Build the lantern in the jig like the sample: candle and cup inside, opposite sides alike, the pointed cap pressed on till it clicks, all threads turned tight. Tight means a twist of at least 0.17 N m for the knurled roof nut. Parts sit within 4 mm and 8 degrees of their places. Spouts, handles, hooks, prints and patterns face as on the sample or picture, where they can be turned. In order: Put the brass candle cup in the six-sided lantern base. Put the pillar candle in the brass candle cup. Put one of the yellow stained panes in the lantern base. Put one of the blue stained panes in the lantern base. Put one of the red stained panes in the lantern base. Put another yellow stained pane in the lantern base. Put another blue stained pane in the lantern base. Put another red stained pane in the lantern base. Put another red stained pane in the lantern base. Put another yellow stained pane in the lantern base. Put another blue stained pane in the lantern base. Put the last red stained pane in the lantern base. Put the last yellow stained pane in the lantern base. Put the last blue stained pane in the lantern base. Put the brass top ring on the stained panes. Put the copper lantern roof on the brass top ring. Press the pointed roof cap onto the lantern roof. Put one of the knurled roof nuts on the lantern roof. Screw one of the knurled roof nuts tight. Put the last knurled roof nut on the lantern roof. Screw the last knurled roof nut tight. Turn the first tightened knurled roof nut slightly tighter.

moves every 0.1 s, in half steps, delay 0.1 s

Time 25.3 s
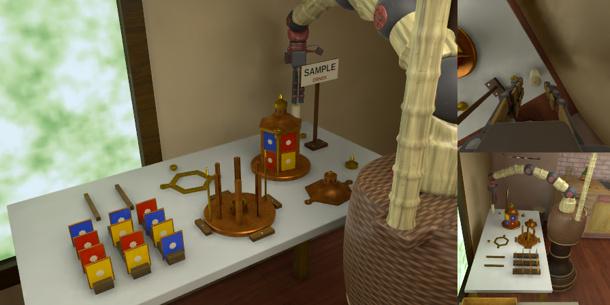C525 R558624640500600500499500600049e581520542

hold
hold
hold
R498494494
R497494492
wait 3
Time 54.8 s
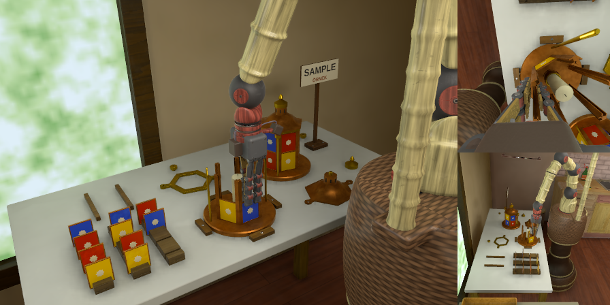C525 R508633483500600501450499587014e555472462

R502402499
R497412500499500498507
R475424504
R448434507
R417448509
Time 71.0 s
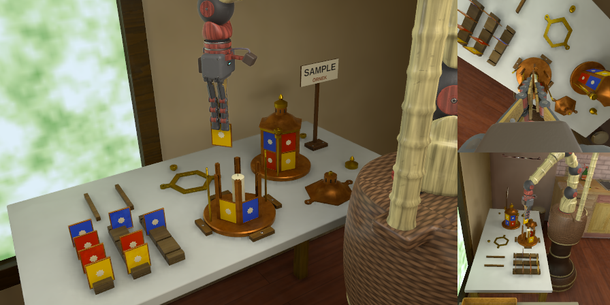C525 R496593501499600500540501591003e570460460

R576538535502520499500
R550548523500514497500
R524546512
R508532504
R503512500
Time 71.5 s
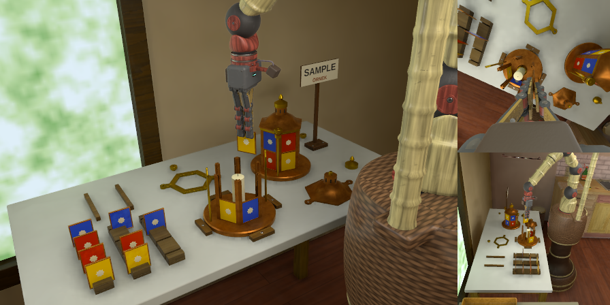C525 R507603507500600500550500587002e570462464

R506500498501500502500
hold
hold
hold
R500498500
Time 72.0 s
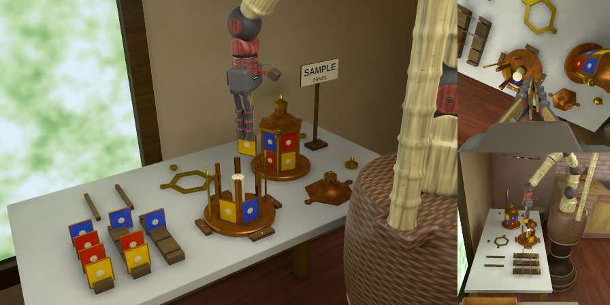C525 R507604507500600500550500587002e571462464

hold
hold
hold
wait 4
R504506499
R505514496
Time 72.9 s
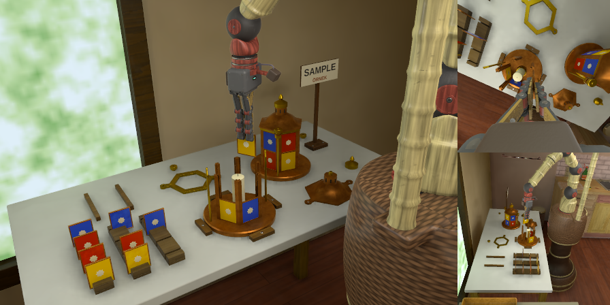C525 R507604507500600500550500587002e570462464

R505518496
R503514498
R504508499
hold
hold
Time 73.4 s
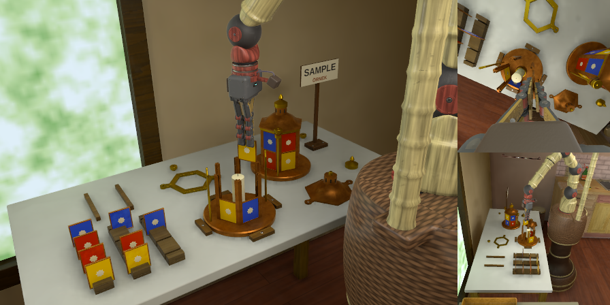C525 R508608506500600500550500587002e569464465

hold
R502512499
R502532499
R502560499
R502576499
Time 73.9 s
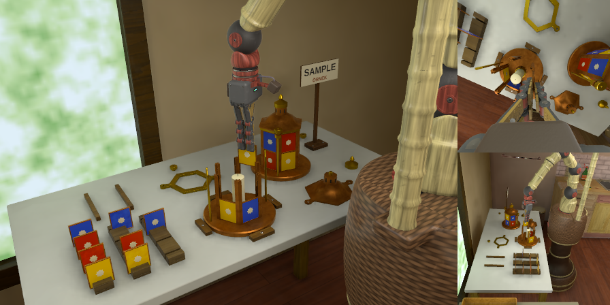C525 R507615506500600500550500587003e565466468

R502588499
R503588500
R503580500
R503566498501500502510
R502544499501500502508
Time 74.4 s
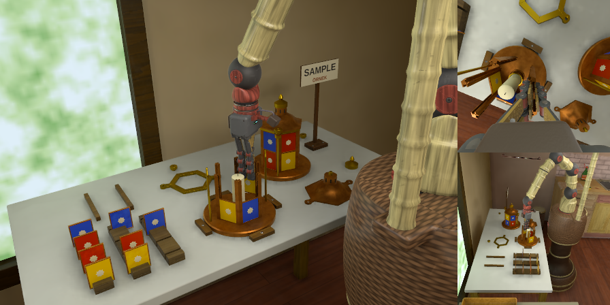C525 R507636506500600500550500587003e554478476

R503524498
R503508498
hold
R503496500
hold
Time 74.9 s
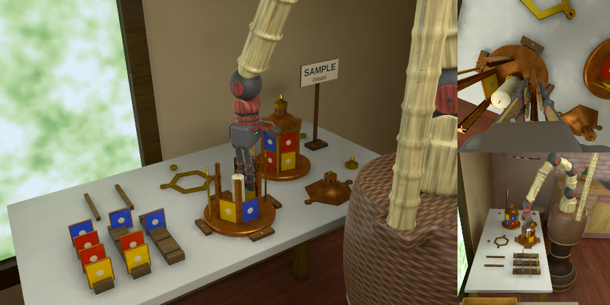C525 R508640506500600500550500587014e552480477

hold
hold
R502482499
R502462499
R503430500
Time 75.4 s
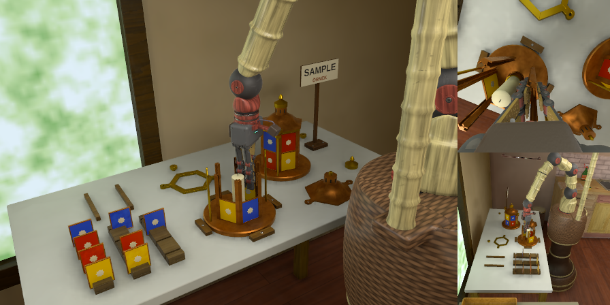C525 R507637506500600500550500587014e553478476

R504410499
R503402500
R500410497499500498507
R480424490499494498500
R457436480499488498500
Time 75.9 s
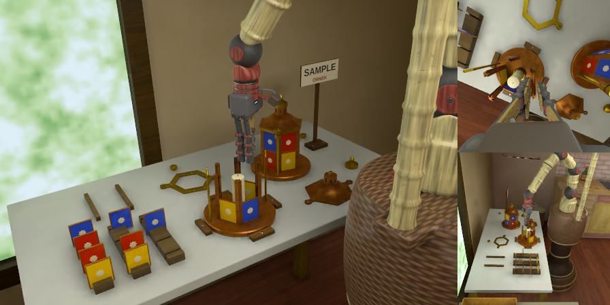C525 R506615506500600500549500587014e564467468

R434450469500480500500
R424460462500472500500
R416470458500464500500
R415480456500460500500
R413488457498458501500
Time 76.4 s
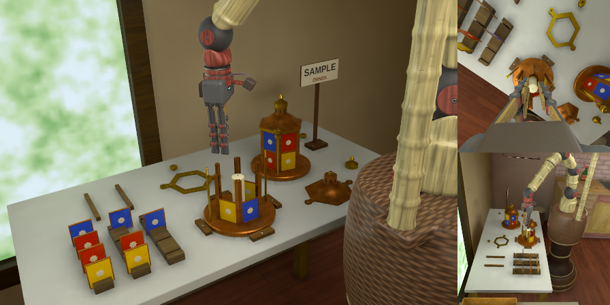C525 R486607496500600501525499597021e557467463

R416494458498458501500
R416504458498458501500
R416512458498458501500
R416522458498458501500
R420532460500460503500
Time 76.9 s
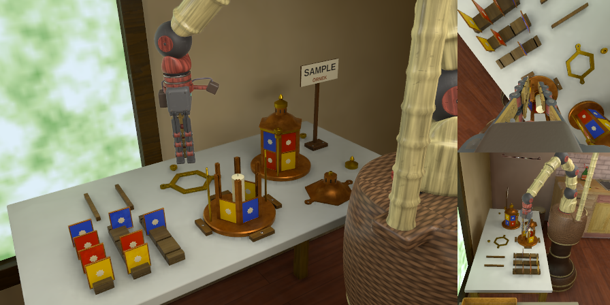C525 R464609485501600500487500599021e543474461

R428546464500460503500
R436558468501460502500
R448570474501462502500
R460580480500468503500
R478586487500478503500
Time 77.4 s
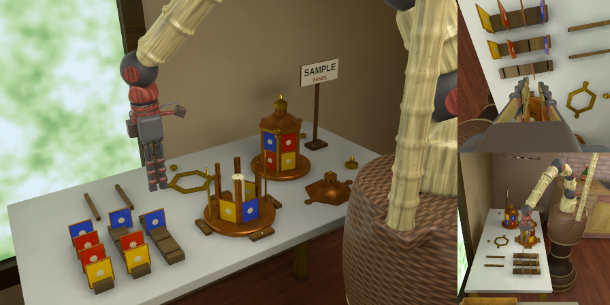C525 R448625478501600500456500590021e527488459

R490582493500486503500
R499566498
R503548500
R504526502
R503512500
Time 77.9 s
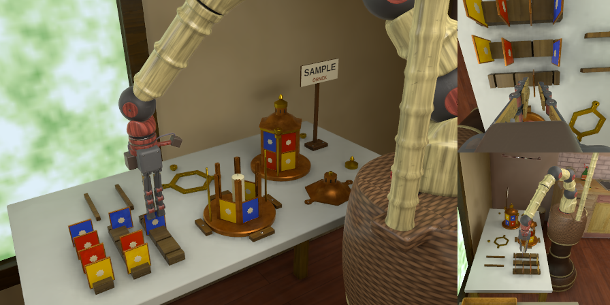C525 R446641477500600500450500587021e520498460

hold
hold
R504496499
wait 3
R502498499500500500479
hold
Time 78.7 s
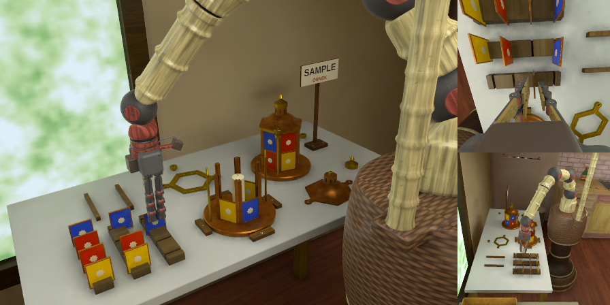C525 R446642477500600500450500587021e520498460

R503498500
hold
hold
hold
hold
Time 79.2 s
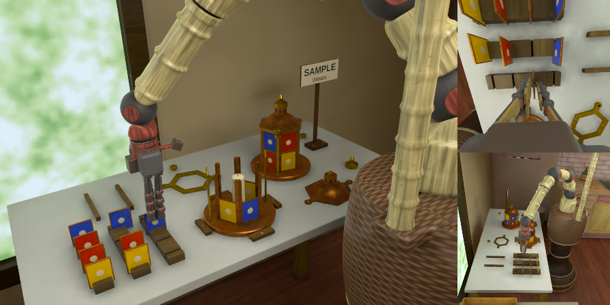C525 R446642477500600500450500587006e520498461

hold
R502496499
hold
R502492499
R503482500
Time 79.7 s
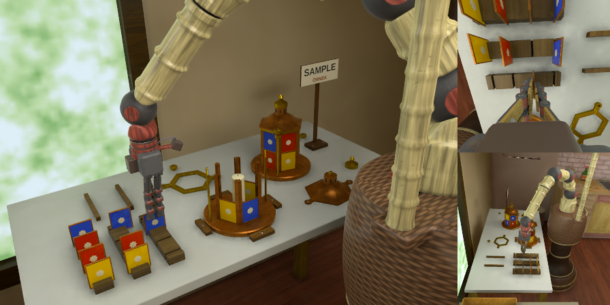C525 R446642477500600500450500587003e520498460

R504462499
R506442501
R514422505
R524412512
R544412525
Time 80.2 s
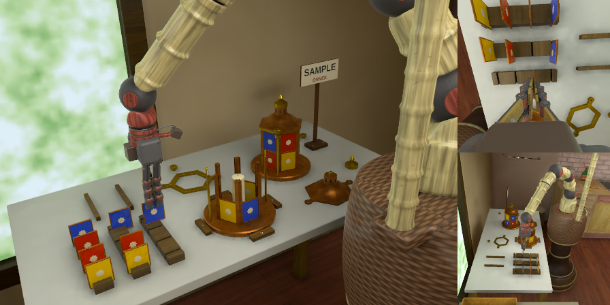C525 R448630478499600500450499587003e527489460

R559416536
R572424543
R579430546
R583438548
R584442549
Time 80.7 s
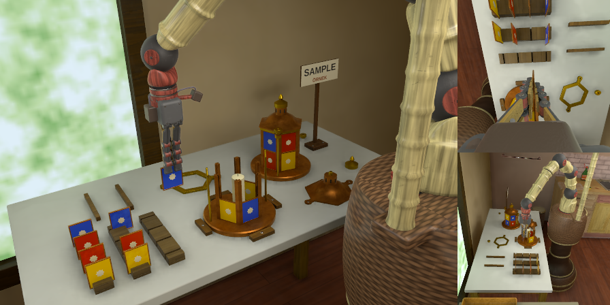C525 R463611488499600500450499587003e544474462

R588448551
R591452555
R591462555
R586474551
R570496540
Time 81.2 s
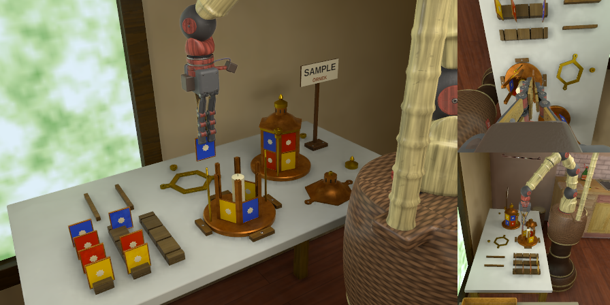C525 R485600501499600500450500587003e561465464

R552512529
R529524516
R512522506
R503512500
hold
